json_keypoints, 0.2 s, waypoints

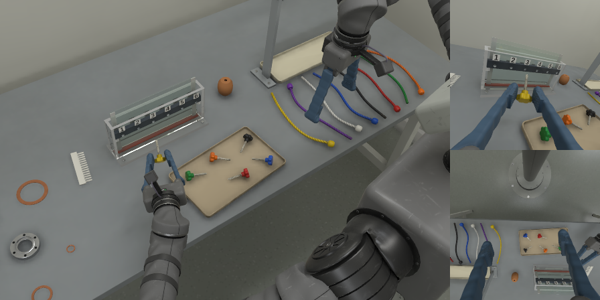R 327 -94 377, 0 0 -100, -6 100 0, 124. L 622 167 106, 83 -54 -17, -52 -84 13, 28. Camera -41 622 1118, 44 -46 -77, -69 -72 5
{"right": {"points": [326.9, -93.9, 496.6, 331.0, -165.9, 376.7, 322.9, -22.2, 376.5]}, "left": {"points": [522.2, 231.1, 126.4, 609.0, 146.5, 109.6, 634.0, 187.1, 103.2]}}

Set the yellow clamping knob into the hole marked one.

{"right": {"points": [327.0, -94.0, 496.6, 331.0, -165.8, 376.6, 323.0, -22.1, 376.6]}, "left": {"points": [538.7, 232.7, 142.1, 636.2, 170.9, 107.7, 644.3, 188.9, 104.3]}}
